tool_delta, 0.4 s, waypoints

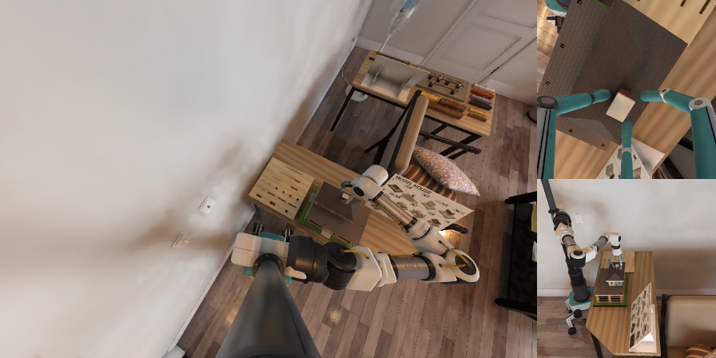R 429 980 279, -2 100 1, 51 0 86, 50, tips 0 -34 200, 26 15 199, -26 15 199. Base. Camera 1212, -1 93 36, 100 1 0

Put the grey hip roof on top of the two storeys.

R500499490500500500510t500497500i506503501m494503500 B500500500
